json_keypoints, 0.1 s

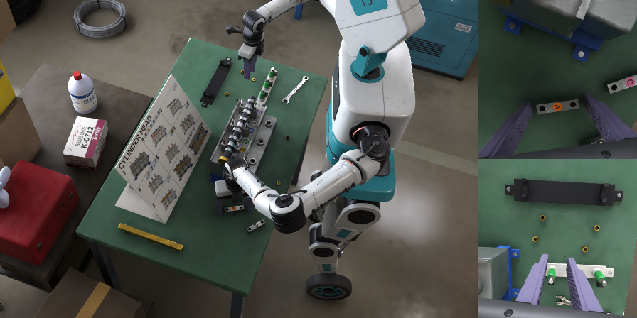R 419 -310 923, 0 0 -100, -35 -94 0, 32. L 426 232 817, 0 -1 -100, -97 -26 0, 90. Base. Camera 401 1168 2517, 1 -56 -83, -100 -8 4
{"right": {"points": [419.3, -309.8, 1042.6, 428.7, -285.1, 922.6, 410.2, -334.2, 922.6]}, "left": {"points": [426.3, 232.5, 937.2, 373.3, 217.7, 817.2, 479.4, 246.2, 817.1]}, "base": [0.0, 0.0, 0.000]}

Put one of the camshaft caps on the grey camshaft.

{"left": {"points": [426.5, 232.0, 937.2, 392.6, 222.7, 817.3, 460.1, 240.8, 817.2]}}
